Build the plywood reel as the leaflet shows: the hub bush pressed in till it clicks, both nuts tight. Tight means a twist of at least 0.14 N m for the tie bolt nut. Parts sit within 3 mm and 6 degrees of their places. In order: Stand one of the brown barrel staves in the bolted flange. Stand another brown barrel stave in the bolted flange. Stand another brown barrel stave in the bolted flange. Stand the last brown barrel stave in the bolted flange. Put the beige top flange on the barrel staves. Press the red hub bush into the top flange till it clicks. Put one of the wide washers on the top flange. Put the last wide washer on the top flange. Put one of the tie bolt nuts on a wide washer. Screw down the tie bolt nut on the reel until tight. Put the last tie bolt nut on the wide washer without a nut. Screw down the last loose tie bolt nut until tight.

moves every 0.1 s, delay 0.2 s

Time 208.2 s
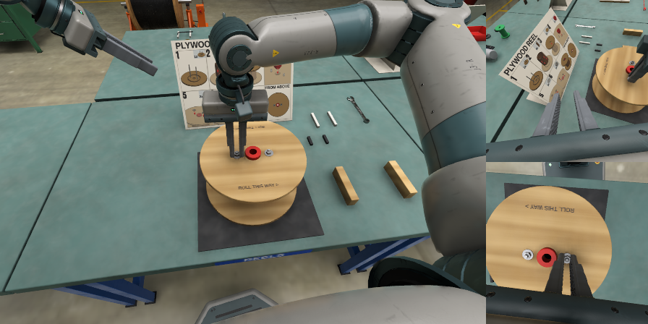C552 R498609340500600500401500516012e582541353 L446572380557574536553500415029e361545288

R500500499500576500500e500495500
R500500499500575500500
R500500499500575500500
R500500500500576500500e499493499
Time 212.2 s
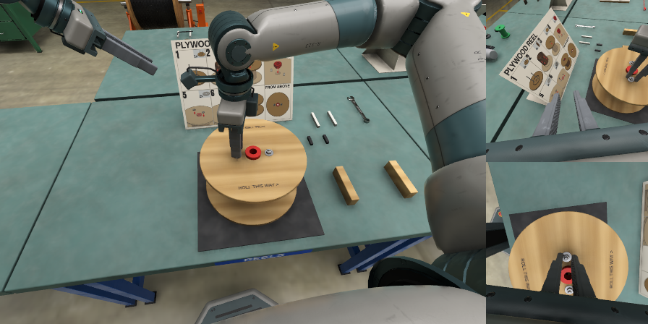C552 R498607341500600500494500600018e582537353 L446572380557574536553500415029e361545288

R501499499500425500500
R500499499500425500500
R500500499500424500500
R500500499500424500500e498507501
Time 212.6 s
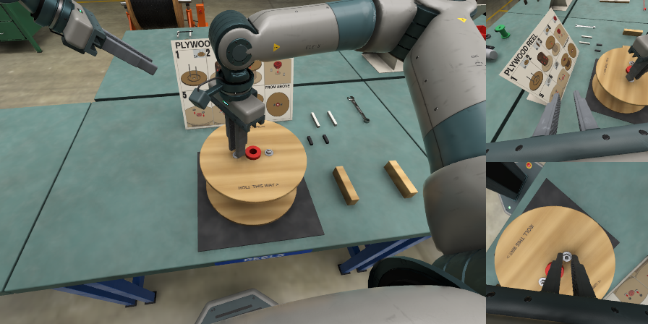C552 R498608341500600500424500565018e582540353 L446572380557574536553500415029e361545288

R501499499500424500500
R501499499500424500500
R501499499500424500500
R501499499500425500500e500508501
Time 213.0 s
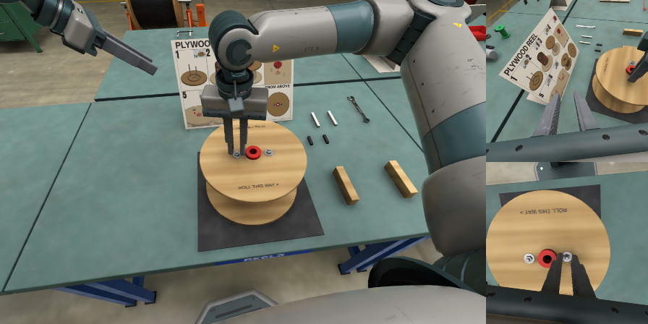C552 R498607341500600500400500490018e582541353 L446572380557574536553500415029e361545288

R501500499500425500500
R500499499501428500500
R500499499501447500500
R500500499500468500500
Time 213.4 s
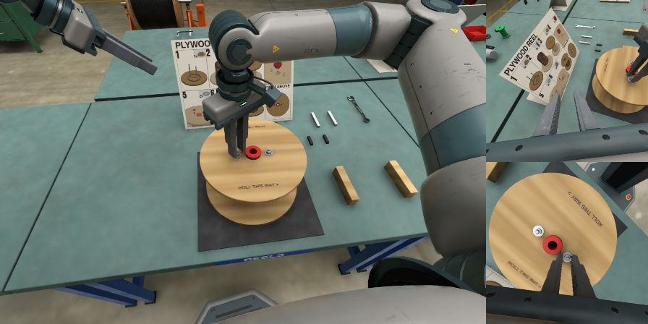C552 R498608341500600500437500422018e582544354 L446572380557574536553500415029e361545288

R501504499
R501507499
hold
R501504499
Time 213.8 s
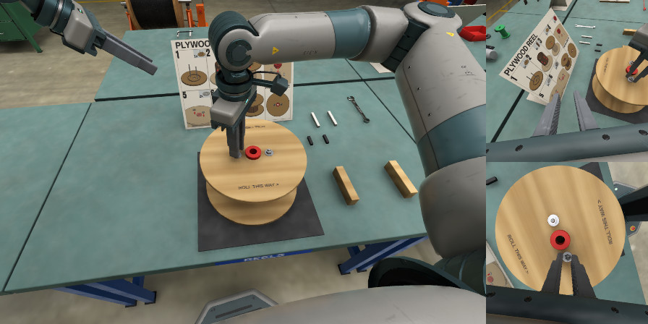C552 R498609341500600500461500408018e582546354 L446572380557574536553500415029e361545288

Re501499500
R501500499501500500482
hold
R500499499
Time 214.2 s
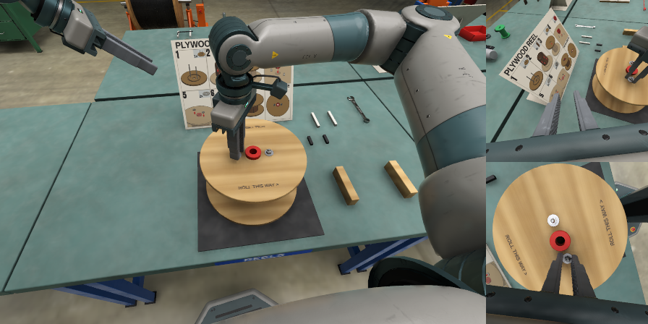C552 R498610341500600500462500408017e582546354 L446572380557574536553500415029e361545288

hold
hold
hold
R500499499500523500500
R501499499500545501500
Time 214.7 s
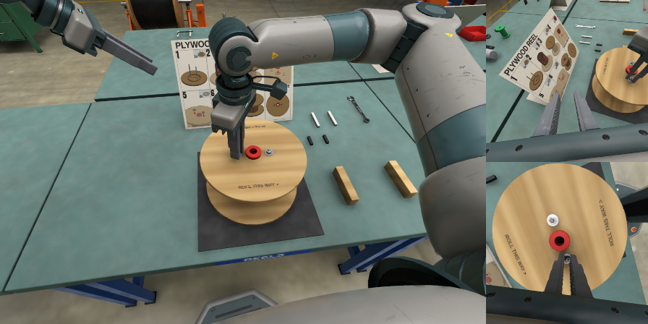C552 R498610341500600500462500408012e582545354 L446572380557574536553500415029e361545288

R501499499500564501500e501496499
R501499499500572501500
R501499499500574500500
R500499499500575500500
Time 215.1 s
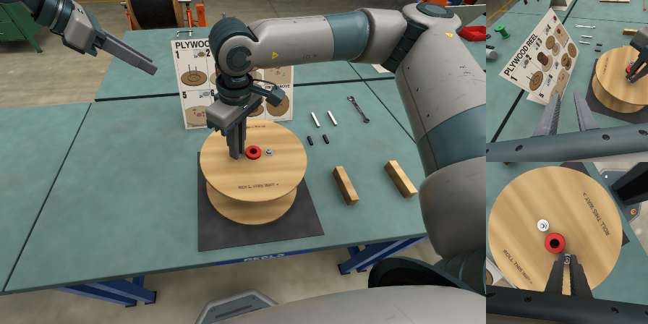C552 R498610341500600500426500433012e582544354 L446572380557574536553500415029e361545288

R500499499500575500500
R500499499500576500500e499495500
R500499499500576500500
R500499499500576500500
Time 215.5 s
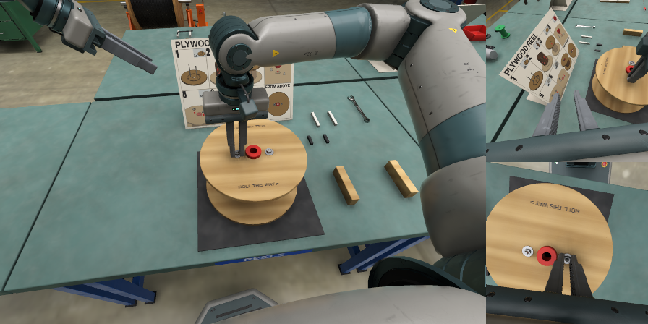C552 R498609341500600500400500506012e582543354 L446572380557574536553500415029e361545288

R500499499500576500500
R500499499500576500500e500493499
R500499499500576500500
R500499499501575500500
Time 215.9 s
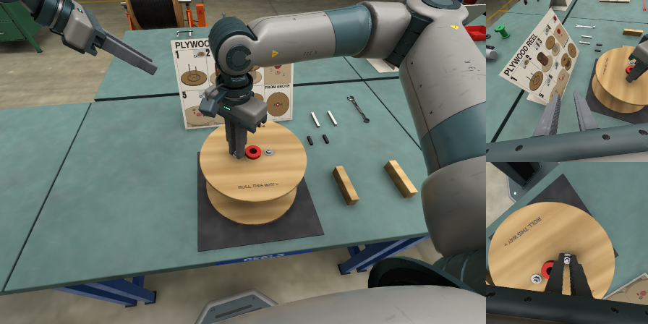C552 R498610341500600500436500577012e582542353 L446572380557574536553500415029e361545288

R500499499501575500500
R500499500501575500500
R500499500501576500500
R500499500501576500500e500494500
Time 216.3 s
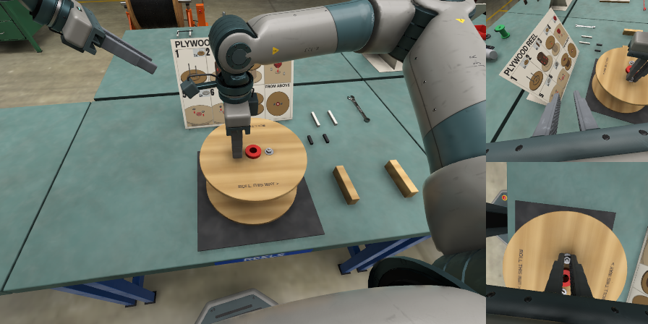C552 R498609340500600500510500599012e582539353 L446571380557574536553500415029e361545288

R500499500501576500500
R500499500501576500500
R500499500501576500500e498491499
R500499500501576500500
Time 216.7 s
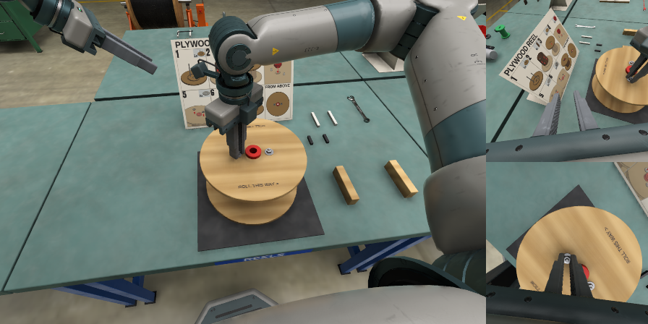C552 R498610341500600500579500561012e582538353 L446572380557574536553500415029e361545288

R500499500501576500500
R500499500501575500500
R500499500501575500500
R500499500500572500500e499492499
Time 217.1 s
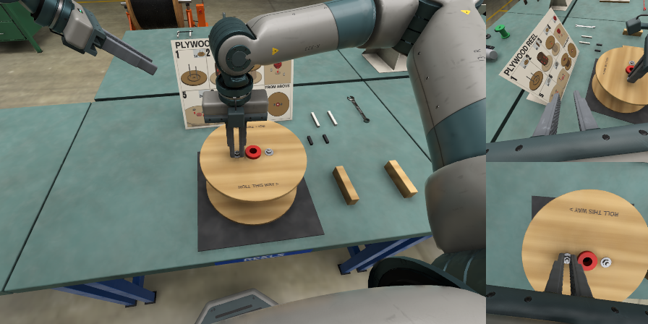C552 R498610341500600500599500485012e582535353 L446572380557574536553500415029e361545288

R500499500500554500500
R500499500500532500514
R500499500501514500506
hold
